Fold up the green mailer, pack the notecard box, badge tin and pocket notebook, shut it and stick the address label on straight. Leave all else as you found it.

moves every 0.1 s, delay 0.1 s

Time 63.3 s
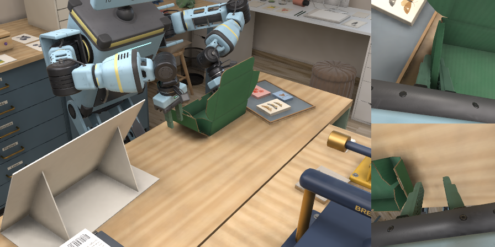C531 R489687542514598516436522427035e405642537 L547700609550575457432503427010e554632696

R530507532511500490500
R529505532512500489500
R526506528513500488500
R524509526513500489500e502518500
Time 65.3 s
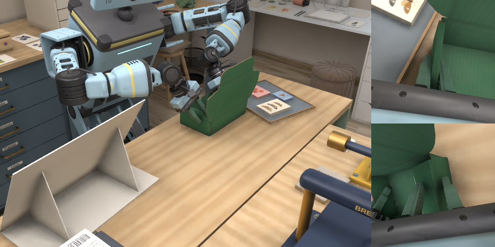C531 R512692569554584508441545432033e410647538 L547700609550575457432503426010e554633695

R502508500486504498500
R502510501483505499503
R502511502483505499500
R501510499483504499500
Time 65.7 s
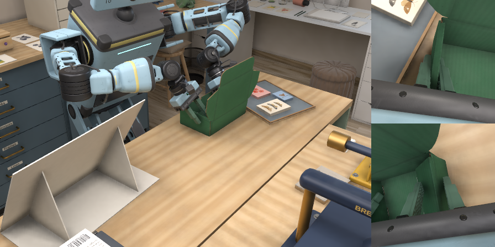C531 R513694569556582487438531428036e414643540 L547700609550575457432503426010e554633695

R499510498484503499500
R498510496484503499497
R498509495483503500496e515494508
R496510492485502504500
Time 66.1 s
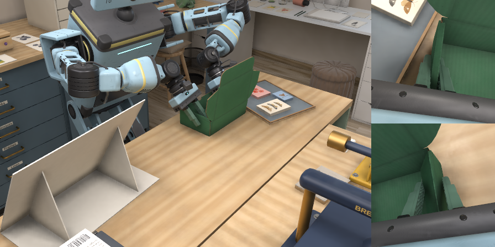C531 R512698569556574463435512425033e420642543 L547700609550575457432503426010e554633695

R494512490487501508503
R494516490491500509500
R497516493493500507500
R497514494493501507500
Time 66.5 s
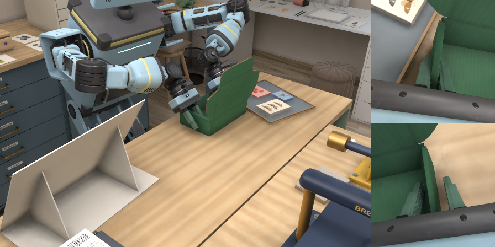C531 R510701567549574454435496424036e425640545 L547700609550575457432503426010e554632695

R497516493491501509500
R498515494493501506500
hold
hold
